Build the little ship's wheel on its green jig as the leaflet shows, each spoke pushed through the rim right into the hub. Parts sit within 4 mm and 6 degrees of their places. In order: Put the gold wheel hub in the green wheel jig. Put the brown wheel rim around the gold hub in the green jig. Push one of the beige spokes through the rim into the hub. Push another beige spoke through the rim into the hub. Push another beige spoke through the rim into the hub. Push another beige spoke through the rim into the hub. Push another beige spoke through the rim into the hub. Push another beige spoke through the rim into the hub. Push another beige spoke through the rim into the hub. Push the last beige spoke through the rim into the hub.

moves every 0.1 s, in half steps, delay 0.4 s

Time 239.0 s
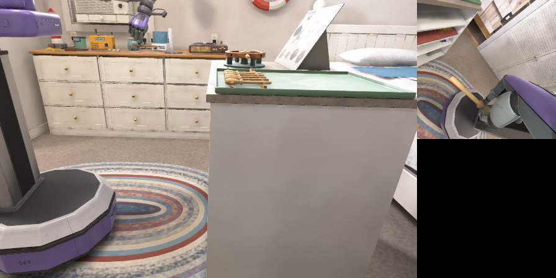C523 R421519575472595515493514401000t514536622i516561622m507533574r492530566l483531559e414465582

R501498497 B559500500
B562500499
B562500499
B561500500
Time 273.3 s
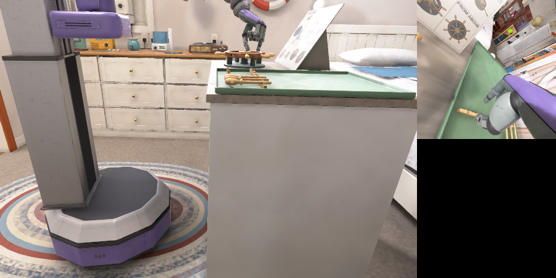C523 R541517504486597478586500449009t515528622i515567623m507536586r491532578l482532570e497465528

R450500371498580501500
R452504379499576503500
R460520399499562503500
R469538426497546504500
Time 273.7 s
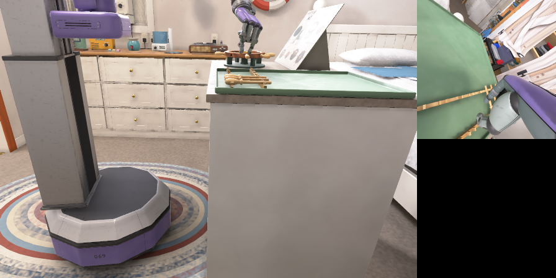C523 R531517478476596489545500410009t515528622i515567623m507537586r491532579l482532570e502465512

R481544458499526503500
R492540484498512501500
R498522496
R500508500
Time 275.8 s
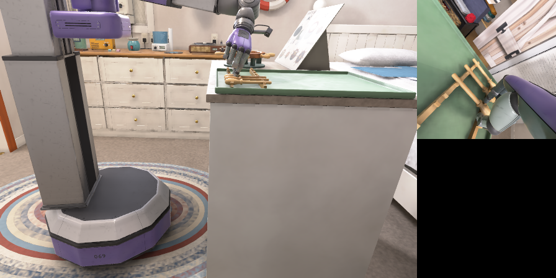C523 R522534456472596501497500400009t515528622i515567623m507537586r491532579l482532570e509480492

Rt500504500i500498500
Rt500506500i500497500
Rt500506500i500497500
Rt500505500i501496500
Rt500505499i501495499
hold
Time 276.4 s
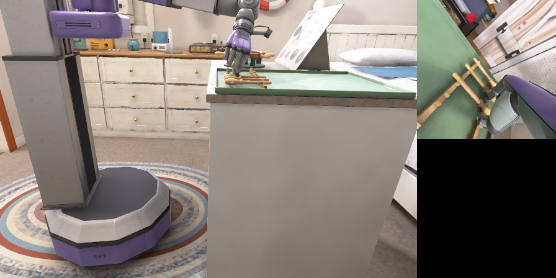C523 R522534456473596501497500400005t515531622i515566623m507537586r491532579l482532570e509480492

Rr500500499
Rt501509496i501491498m500499497r500499496l501500498
Rt502514494i502485496m500498496l502499496
Rt501514494i502485496m500498496r500499496
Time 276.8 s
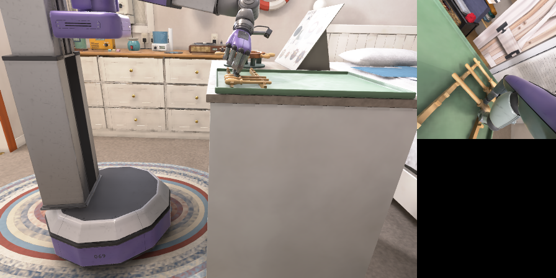C523 R522534456473596501497500400000t515535622i516562622m507537586r491532579l482532570e509480492

R500488500m500498496r500499496l502499496
R500466500m500498496r500499496l501499496
R501442506501496502500t502513495m500499496r500499496l501499496
R505420518503488501500m500499496r500499496l501500496
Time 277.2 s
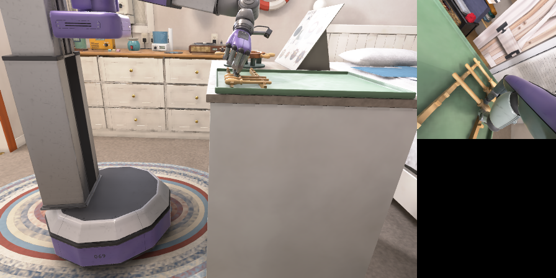C523 R522534456473596501497500400000t515536621i516561622m507535583r492531575l483531567e509480492

R515424544504470500500m500499496r500499496
R526450574507450501500m500499496r500499496l500500498
R537478600508432503500m500499496r500499496l500500498
R545492616511420504500m500499496r500500496
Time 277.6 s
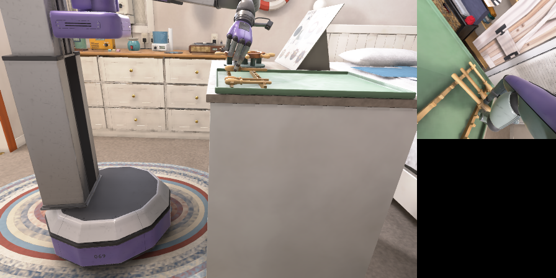C523 R522524458472596501500501400000t515536621i516561622m507533578r492529571l484530561e509471493

R547498624512414505500
R548500626510412506500m500500497r500500496l500501499
R549500628509412509500
R549500628509412509500
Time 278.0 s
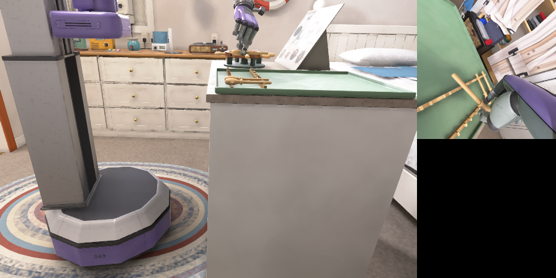C523 R529517476471596493543506410000t515536621i516561622m507532573r492528567l483530558e504464508

R547500629509410509500
R546500627507412510500
R548500626504412512500
R548500626503412510500
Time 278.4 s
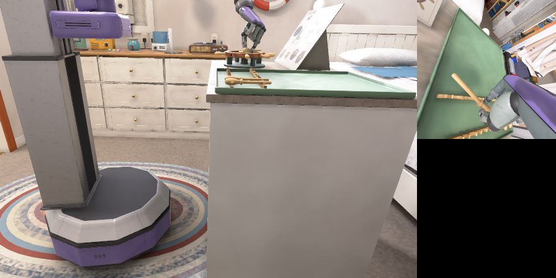C523 R539517502473594481586515452000t515536621i516561622m507532570r492528564l483531556e502463524

R546500627501412511500
R545500625499412512500
R545500625498412510500
R545500625496412509500
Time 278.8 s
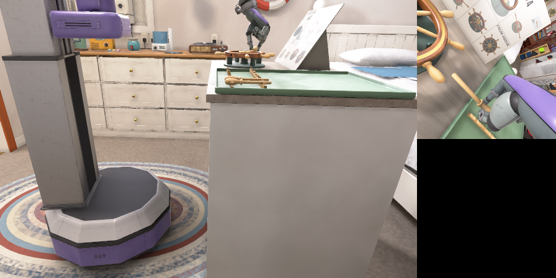C523 R549517527481593467596524512000t515536621i516561622m507532570r492528564l483531556e507462537

R544500623495414507500
R544500626493412508500
R543500624492412506500
R544500621491412505500
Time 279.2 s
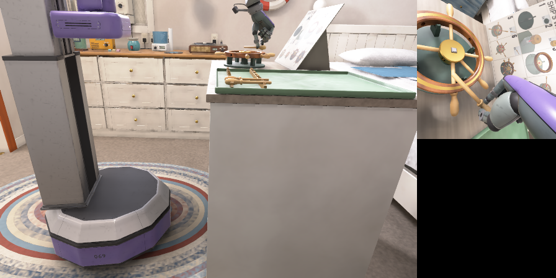C523 R559517553498590457570532564000t515536621i516561622m507532570r492528564l483531556e518461551

R545500621492412502500
R544500619491412500500
R543500620490412498500
R542500618491414496500
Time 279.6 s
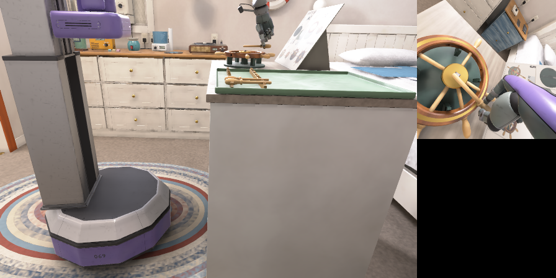C523 R569517578521587456519540590000t515536621i516561622m507532570r492528564l483531556e532460569

R537510600494426496500
R529528575496442496500
R520542548496462497500
R506542521499482498500
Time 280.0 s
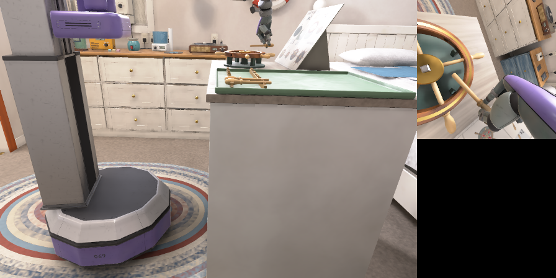C523 R579517604545584471465547581000t515536621i516561622m507532570r492528564l483531556e545460589

R501528506
R497512499502498499500
hold
hold
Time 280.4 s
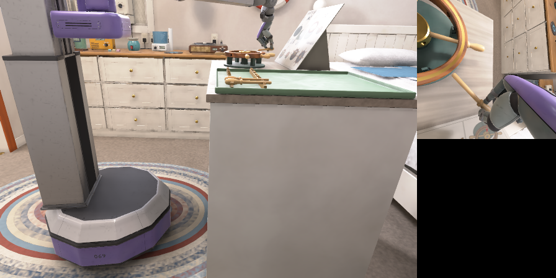C523 R583525616554583483443550566000t515536621i516561622m507532570r492528564l483531556e551466599

hold
hold
Rl501500503
hold
hold
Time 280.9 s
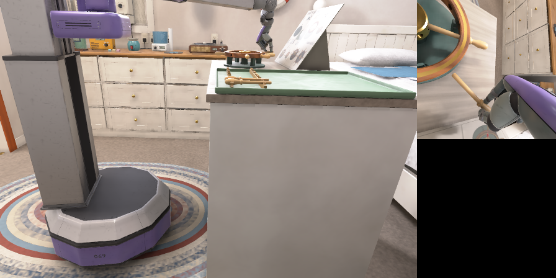C523 R583527616554583484443550565000t515536621i516561622m507532570r492528565l483530558e551468599

Rl501500503
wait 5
R497498495497502504500
R494500492496504504500
R491500491
R488498490
R489498488
R490498489
hold
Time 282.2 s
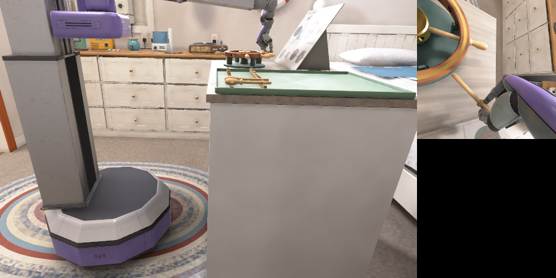C523 R583527615552583482443550565000t515536621i516561622m507532570r492528565l483530558e551468599

hold
hold
R492496493
R484496486500502500500
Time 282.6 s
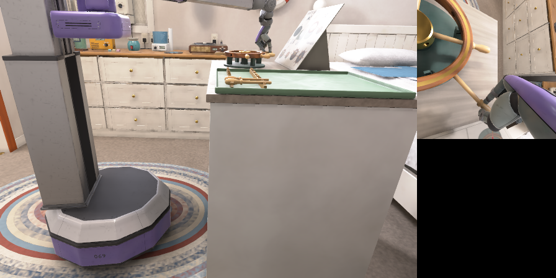C523 R581527614552583482443550565000t515536621i516561622m507532570r492528565l483530558e549468598

R471498474
R462498465
R459498463
R461496464
R471498474
